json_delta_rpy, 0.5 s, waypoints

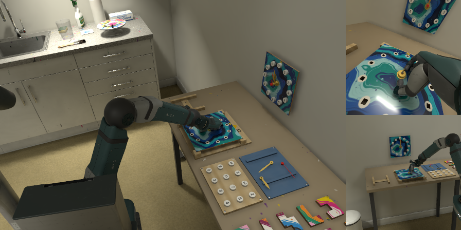R 435 -509 19, 40 4 -92, 10 -100 0, 19, tips 17 23 106, 17 70 107, 6 44 74. Base. Camera -504 -276 872, 79 -5 -61, -13 -99 -9

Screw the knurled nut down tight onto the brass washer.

{"arm": {"position": {"x": -0.2, "y": -0.9, "z": 0.8}, "rotation": {"roll": -1.8, "pitch": 5.8, "yaw": 6.5}, "grip": 0.19, "thumb": {"thumb_x": -0.7, "thumb_y": 0.7, "thumb_z": -0.6}, "index": {"index_x": 0.1, "index_y": 0.6, "index_z": -0.1}, "middle": {"middle_x": 0.2, "middle_y": -0.1, "middle_z": 0.5}}}
